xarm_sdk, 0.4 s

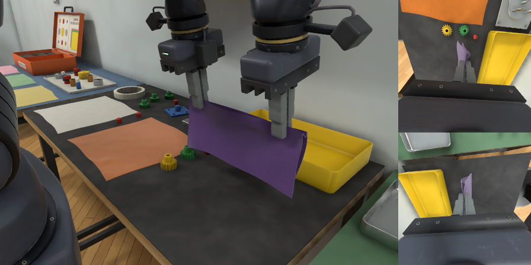R 417 -327 977, 19 -1 -98, -98 6 -19, 3. L 428 -148 976, 17 -1 -98, 98 -5 18, 3. Base. Camera 60 -515 1144, 64 65 -41, 71 -71 -1
right.set_servo_cartesian([416.7, -327.4, 977.3, -169.2, -0.1, -93.3])
right.set_gripper_position(23)
left.set_servo_cartesian([428.0, -148.3, 975.8, 169.9, 0.2, 86.8])
left.set_gripper_position(25)
base.move(0.0, 0.0, 0.0)

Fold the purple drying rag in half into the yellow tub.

right.set_servo_cartesian([464.1, -327.5, 991.8, -159.8, -0.2, -93.3])
right.set_gripper_position(10)
left.set_servo_cartesian([476.9, -147.8, 989.9, 160.0, 0.2, 86.7])
left.set_gripper_position(27)
